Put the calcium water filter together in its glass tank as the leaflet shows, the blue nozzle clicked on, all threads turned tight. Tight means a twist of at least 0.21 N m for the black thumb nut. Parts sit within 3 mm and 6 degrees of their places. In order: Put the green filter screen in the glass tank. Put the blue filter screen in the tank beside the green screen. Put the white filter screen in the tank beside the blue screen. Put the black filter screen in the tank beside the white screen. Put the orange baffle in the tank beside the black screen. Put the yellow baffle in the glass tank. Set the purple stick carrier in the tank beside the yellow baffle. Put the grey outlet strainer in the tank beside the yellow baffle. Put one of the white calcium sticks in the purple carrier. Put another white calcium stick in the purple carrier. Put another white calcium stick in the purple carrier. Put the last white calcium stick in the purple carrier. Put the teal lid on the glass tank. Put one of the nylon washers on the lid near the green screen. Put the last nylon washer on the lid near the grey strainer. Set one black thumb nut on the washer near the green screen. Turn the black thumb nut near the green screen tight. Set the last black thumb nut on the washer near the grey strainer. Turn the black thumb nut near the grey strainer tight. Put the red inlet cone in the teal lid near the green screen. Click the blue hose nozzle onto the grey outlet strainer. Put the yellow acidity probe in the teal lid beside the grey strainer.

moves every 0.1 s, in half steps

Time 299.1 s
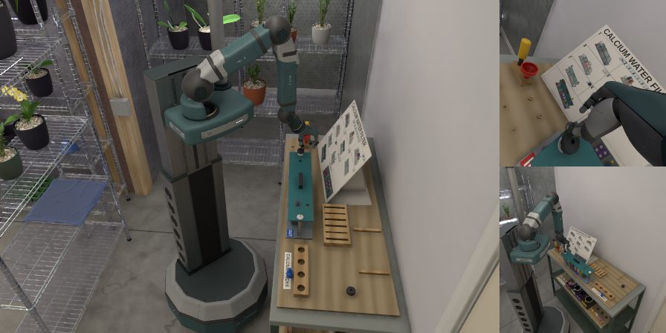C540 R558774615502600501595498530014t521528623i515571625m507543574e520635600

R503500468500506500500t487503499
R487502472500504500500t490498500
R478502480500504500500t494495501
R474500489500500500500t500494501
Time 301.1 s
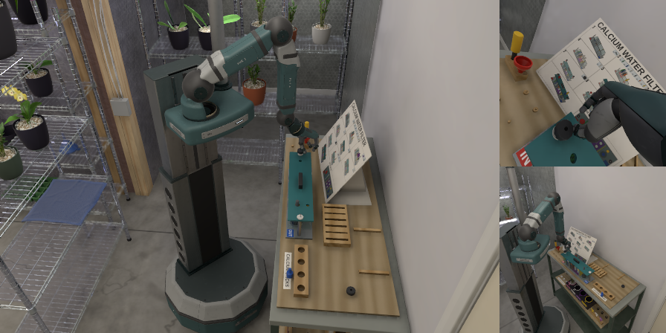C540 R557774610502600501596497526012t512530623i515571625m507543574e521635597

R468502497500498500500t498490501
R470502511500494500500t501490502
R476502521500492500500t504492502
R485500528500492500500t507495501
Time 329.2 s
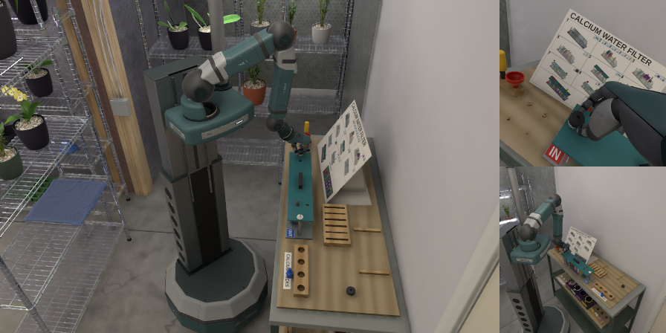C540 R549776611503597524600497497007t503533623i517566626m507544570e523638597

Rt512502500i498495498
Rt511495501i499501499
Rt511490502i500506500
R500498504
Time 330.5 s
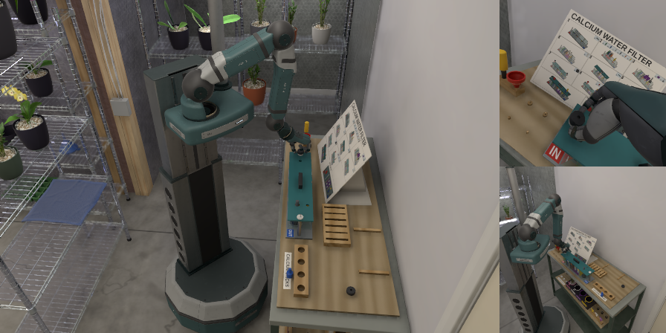C540 R549776611503597523600497499020t515523624i515571625m507543574e523638597

R500500502484480498500
R502500504480474498500
R502498504478472498500
R500498504480474498500
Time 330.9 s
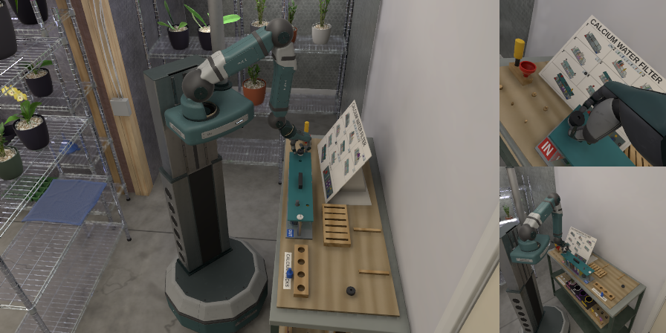C540 R549776611502600509598497518021t515522625i515571625m507544574e522637598

R498500502486482500500
hold
hold
Rt500506500i500495500
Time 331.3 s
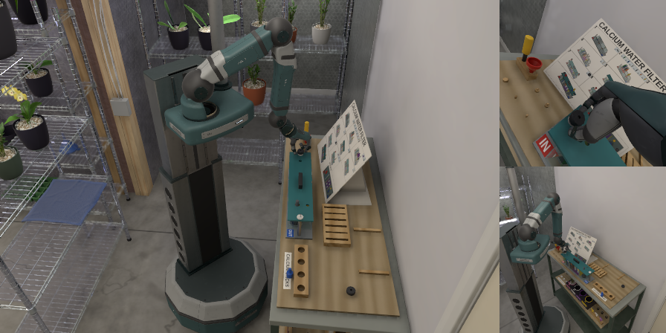C540 R549776611501600505597498524020t515522625i515571625m507544574e521636598

Rt500507500
Ri500495500
Rt500506500i500497500
Rt500502499i500497499
Rt500506498i500493498m500500499
Rt500508497i501491497m500500497
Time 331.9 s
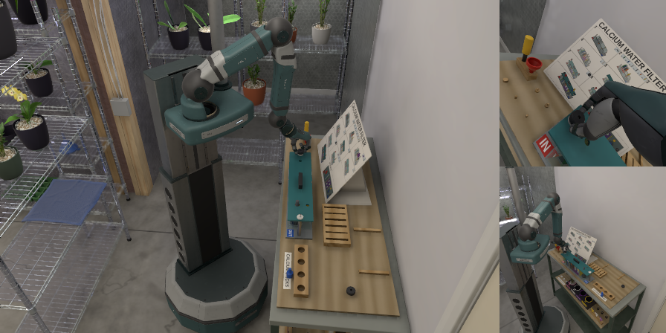C540 R549776611501600505597498523012t515528624i515567625m507544573e521636598

hold
R500498500i501492498m500500497
Rt501508498m500500497
Rm500500497
Rm500500497
hold
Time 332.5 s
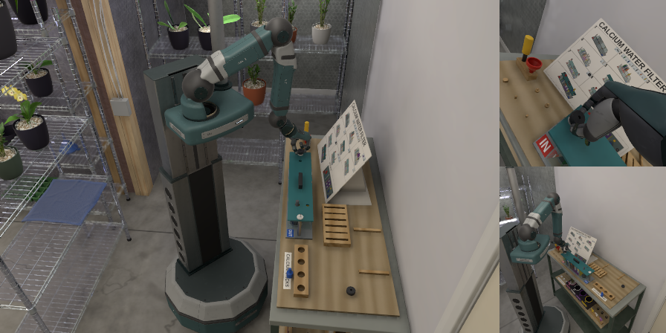C540 R549776611501600505597498523012t515528624i515567625m507544568e521636598

Rm500500497
hold
hold
Rm500500497
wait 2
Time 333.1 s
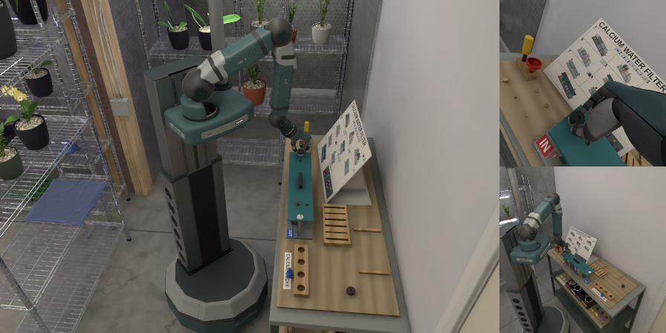C540 R549776611501600505597498523012t515528624i515567625m507544564e521636598

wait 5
Rt501504499i501496499m500500501
Rt500496500i500504500m500500502
Rt498495500i501505500m500500503
Rt493497500i506503500m500500503
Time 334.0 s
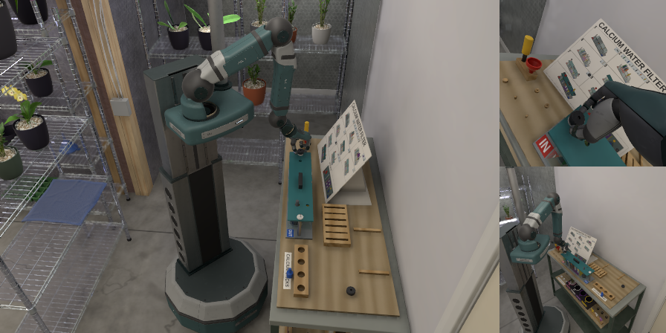C540 R549776611501600505597498523017t514525624i516570625m507544565e521636598

Rt487502500i512499500m500500503
Rt484507500i515494500
Rt488509500i512492500m500500502
Rt496509500i504491500
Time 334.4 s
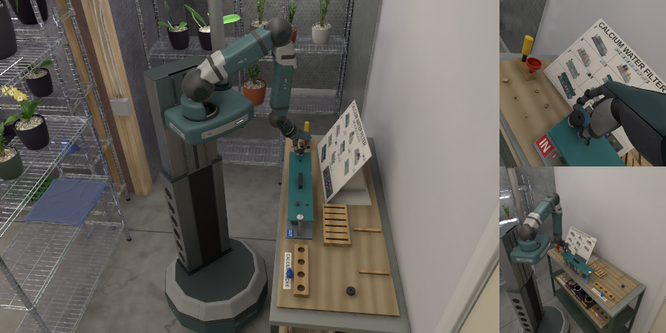C540 R549776611501600505597498523009t498530624i532564625m507544568e521636598

Rt504510499i497490498
R500498500t508510499i494490498m500500501
Rt508506500i495493498
Rt507504500i495493498
Rt508503500i495494498
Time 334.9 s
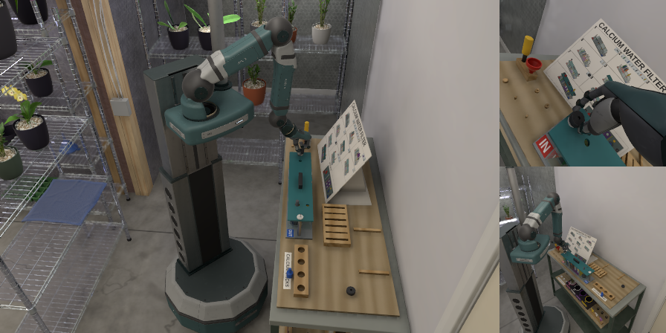C540 R549775612501600505597498523002t501536624i529561625m507544569e521636598

Rt510503499i494494497m500500501
Rt511503498i493495497
Rt513503498i492495497
Rt514504499i492494498
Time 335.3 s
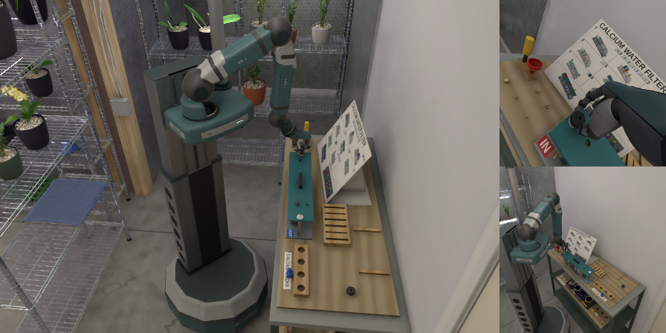C540 R549776612501600505597498524006t503533623i524564625m507544570e521636599

Rt514505499i493493498
Rt513507499
R498500496500500500500t509497501i496501500
Rt507494501i498505500
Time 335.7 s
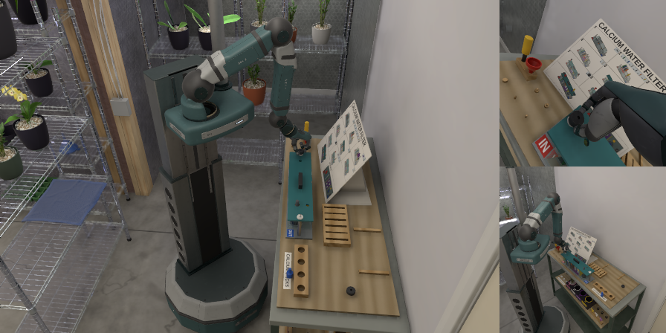C540 R549776611501600505597498524009t508530624i516565625m507544570e521636598

R498498502t506493501i499506500
Rt499497500i504503500
Rt491501500i511500500
Rt485505500i515495500
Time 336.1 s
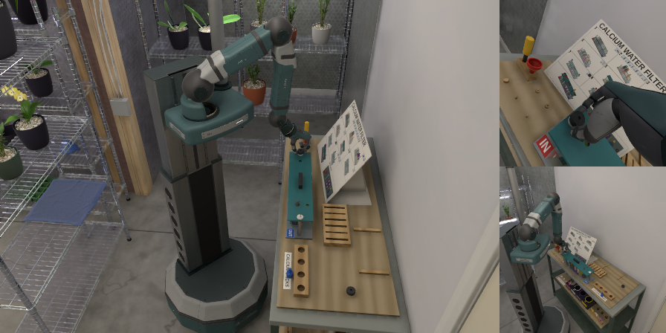C540 R549775612501600505597498524018t511524624i519570625m507544570e521636599

R500500498t486508500i514492500
Rt492509499i507492499
Rt501510499i500491498
Rt507511499i495490498
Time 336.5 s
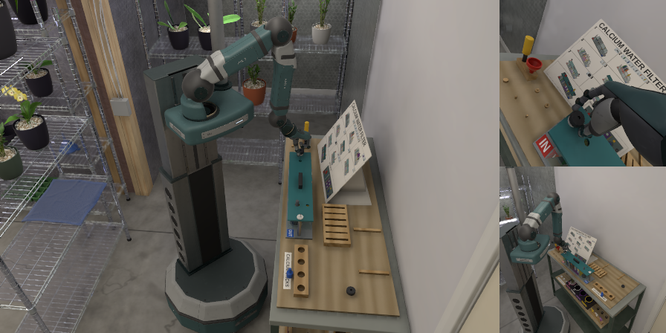C540 R549775611501600505597498524006t498532624i532563625m507544570e521636598

Rt509507500i494492498
hold
Rt508504500i494494498
Rt509504499i494494498
Rt510503499i493495498
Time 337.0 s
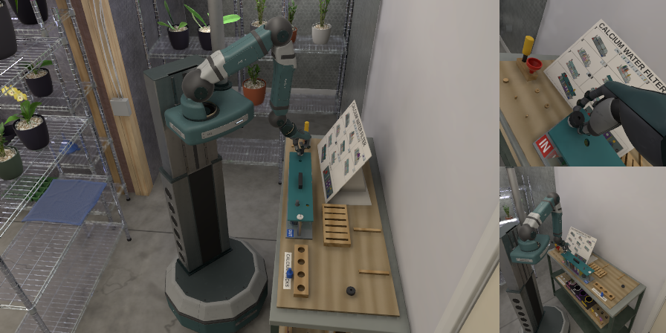C540 R549775612501600505597498524003t501535624i528562625m507544570e521636598

Rt512504498i493494497
Rt513504498i493494497
Rt513505498i493493497
Rt513506499i494492498
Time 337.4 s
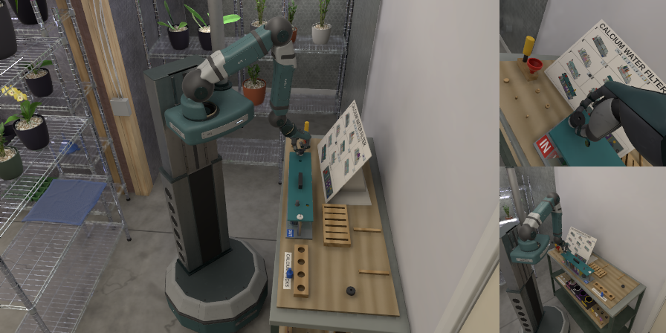C540 R549775612501600505597498524009t506530623i520566625m507544570e521636599

Rt510507499i496492498
Rt508503500i498496499
Rt506497500i499503499
Rt506493501i499506500
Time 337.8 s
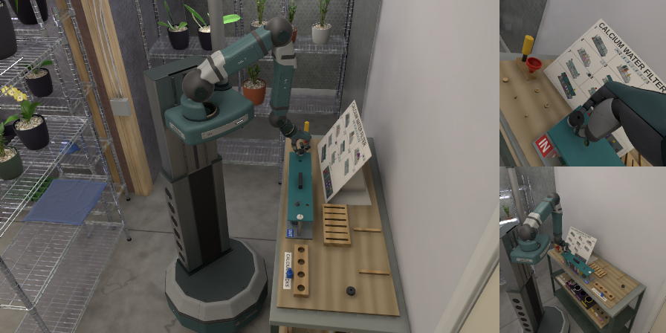C540 R549775611501600505597498524011t509529624i515566625m507544570e521636598

R500500500i500505500
Rt503497500
hold
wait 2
Rm500500503
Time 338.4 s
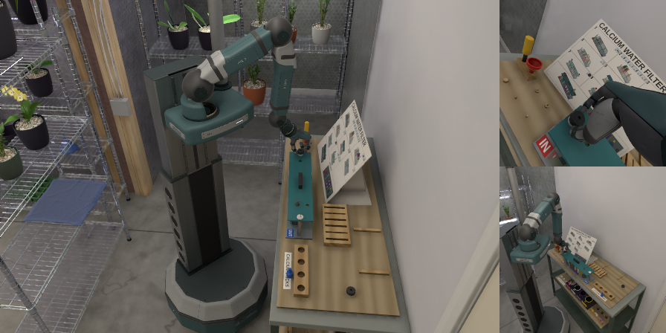C540 R549776612501600505597498524019t515524624i515571625m507544570e521636598

Rt500499500m499500504
hold
R500498498502504500500
R500498498508510500500m500500501
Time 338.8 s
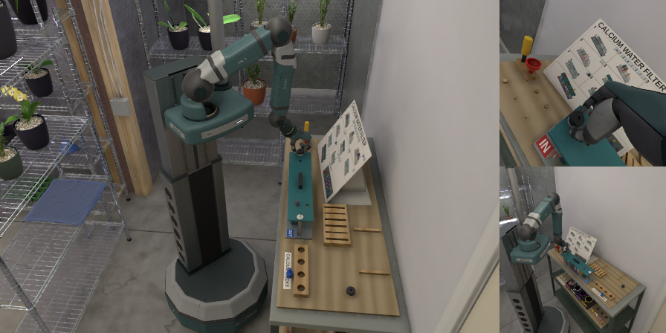C540 R549775611501600505597498523020t515523624i515572625m506544573e521636598

R500500498512516500500
R498502496516520502500
R498502496516522502500
R500500496514518502500
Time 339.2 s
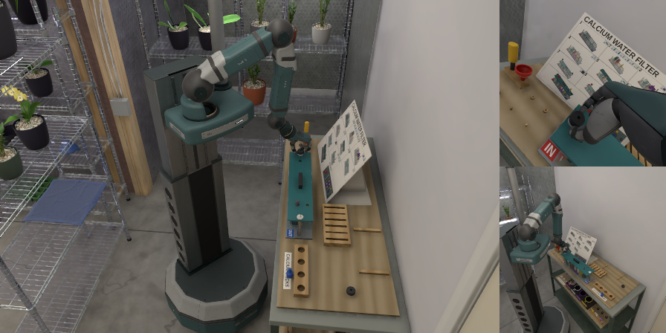C540 R549776611502599516600497507020t515523624i515572625m506543574e522637598

R500500498508510502500
R500500500504504500500
hold
R500500500500500500500
hold
Ri500501500
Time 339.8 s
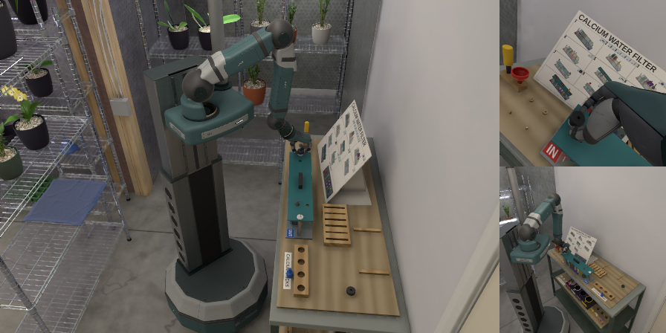C540 R549776611502598519600498504020t515523624i515572625m506543574e522637597

Rt500504500i500497500
hold
hold
Rt500503500i500497500
Rt500498500i500497500
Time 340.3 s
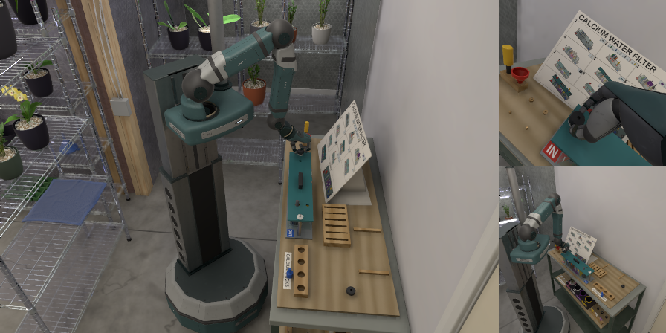C540 R549776611502598519600498504015t515526624i515569625m506543574e522637597

Ri500497500
Ri500497500
Ri500497500
Ri500496500
Rt501502500i500499500
Rt501506499i501496499m500500498
Rt501508499i501494498m500500497
hold
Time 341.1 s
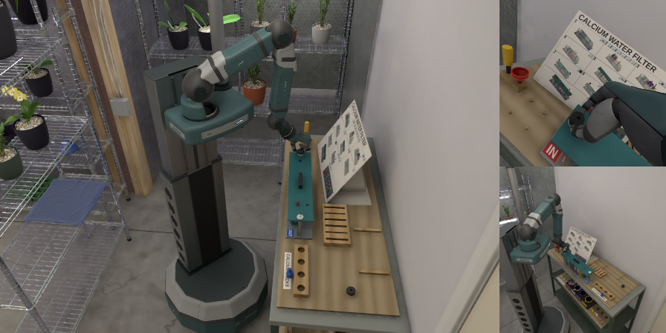C540 R549776611502598519600497504013t515526624i516565625m506544572e522637597

Rt500506499i500493498m500500497
Rm500500497
Rm500500497
Rm500500497
Rt501506499m500500497
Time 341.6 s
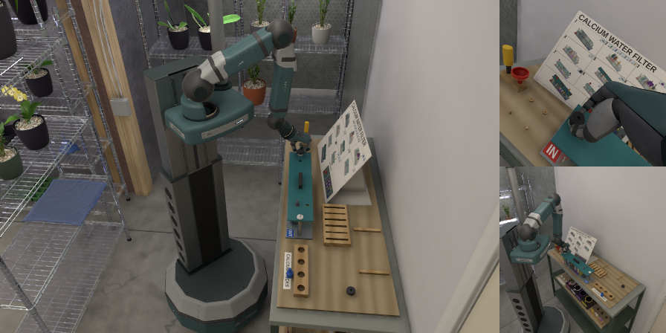C540 R549776611502598519600498504013t515527624i515565625m506544568e522637597

hold
Rm500500497
hold
hold
Rm500501498
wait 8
R498500498
hold
hold
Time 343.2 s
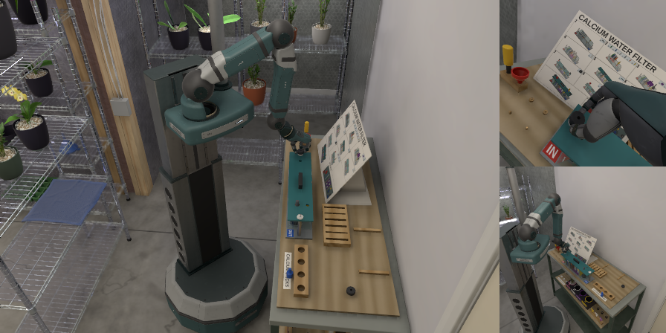C540 R549776611502598519600498504013t515527624i515566625m506545563e522637597

Rt500507498m500500501
Rt500498500i500502500m500500502
Rt499495500i500505500m500500503
Rt495496500i505504500
Rt489499500i511500500m500500502
Rt484505500i515495500m500500502
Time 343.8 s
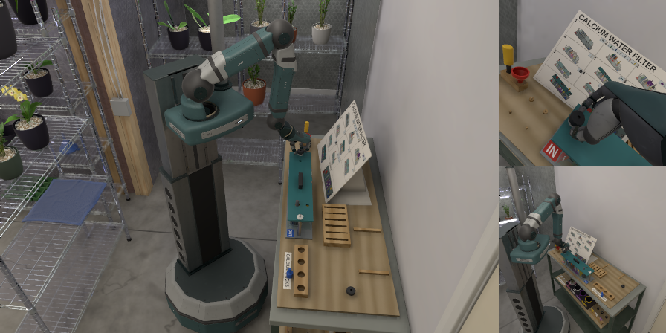C540 R549776611502598519600498504019t511523624i520570625m506545566e522637597

Rt486508500i514492500
Rt493509500i506492499m500500502
Rt502510500i499491499
Rt507510500i494490498
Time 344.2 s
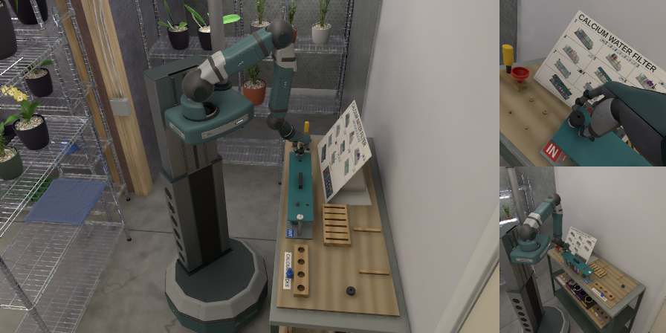C540 R549776611502598519600497504005t498532624i532561625m506545568e522637597

Rt509506500i494491498m500500501
hold
Rt508503499i495493497
Rt509503499i494494497
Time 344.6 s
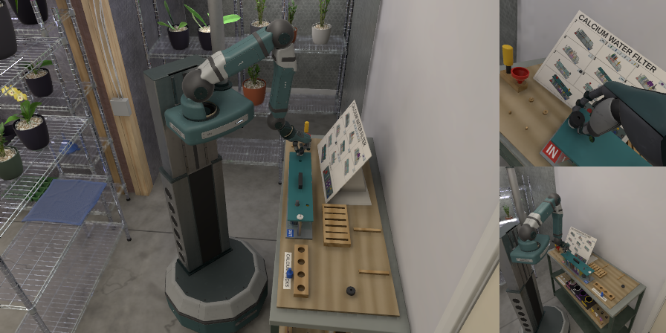C540 R549776611502598519600497504003t502534624i529561625m506545569e522637597

Rt510503499i492494497
Rt512503499i492494498m500500501
Rt513503499i492494498
Rt514504499i493493498
